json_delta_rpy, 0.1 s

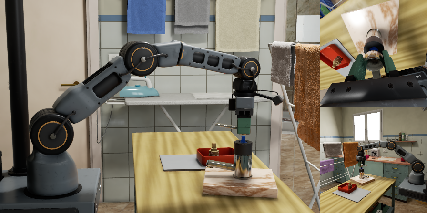R 629 140 189, 0 1 -100, -23 -97 -1, 41. Base. Camera 272 -1264 493, 7 98 -16, 100 -7 0

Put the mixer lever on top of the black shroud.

{"arm": {"position": {"x": 0.1, "y": -0.5, "z": -3.5}, "grip": 0.33}}
